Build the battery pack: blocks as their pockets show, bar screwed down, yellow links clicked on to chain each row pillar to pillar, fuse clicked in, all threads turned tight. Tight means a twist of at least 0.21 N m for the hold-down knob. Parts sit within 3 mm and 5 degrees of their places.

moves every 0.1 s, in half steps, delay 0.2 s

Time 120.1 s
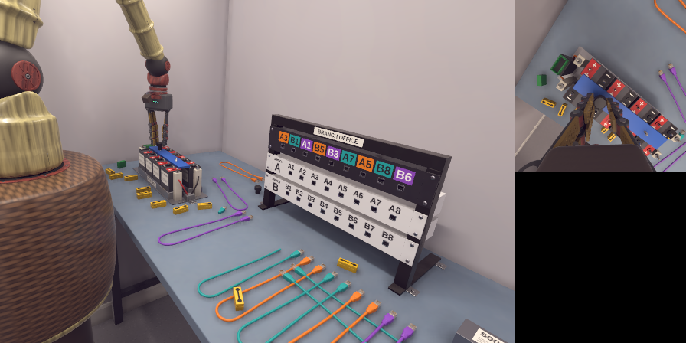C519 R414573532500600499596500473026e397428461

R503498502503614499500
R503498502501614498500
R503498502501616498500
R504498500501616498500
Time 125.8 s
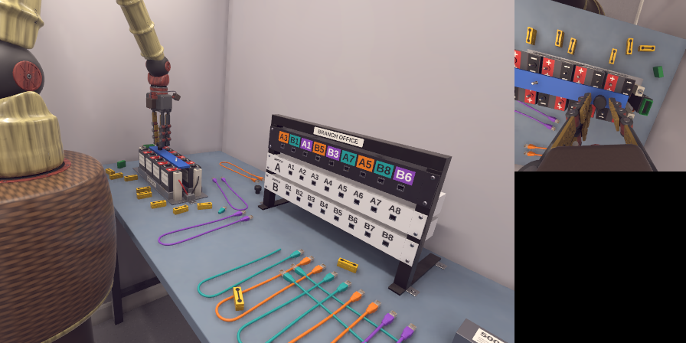C519 R415574532500600500417501556036e397428461

R500496496500500500500
hold
hold
hold
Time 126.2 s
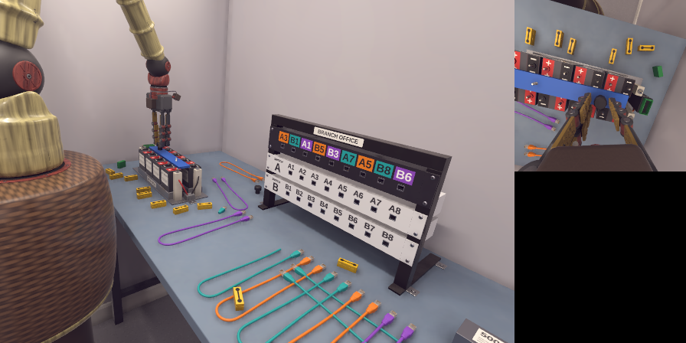C519 R415574532500600500418500557036e397428461

hold
hold
hold
hold
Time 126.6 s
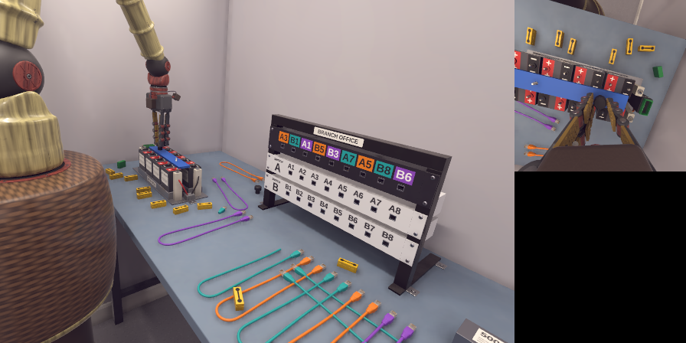C519 R414574532500600500417500557027e397428461

R502496497500524500500
R502496497500568500500
R500496496500600500500
R499496497500612500500
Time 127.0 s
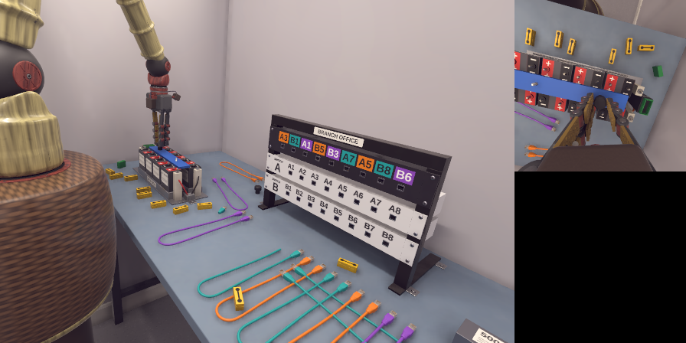C519 R415574532500600500421500561026e397428461

R499496497500614500500
R499496497500616500500
R499496497500616500500
R500496500500614500500
